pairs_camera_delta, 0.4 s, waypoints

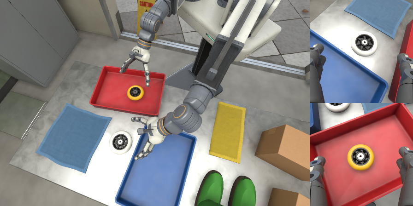R -98 -129 713, -32 79 52, -84 -49 22, 126, tips 0 -76 146, 12 74 147, -12 74 147. L -71 136 574, -66 38 64, -19 -92 34, 126, tips 0 75 145, 12 -74 147, -12 -74 147. Camera 738, -4 -39 -92

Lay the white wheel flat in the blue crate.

R: position x=+0 y=+0 z=+0 thumb thumb_x=+0 thumb_y=-1 thumb_z=+0 index index_x=+0 index_y=+0 index_z=+0 middle middle_x=+0 middle_y=+0 middle_z=+0 | L: position x=-71 y=+26 z=+65 rotation rx=-3.0 ry=+10.6 rz=+5.7
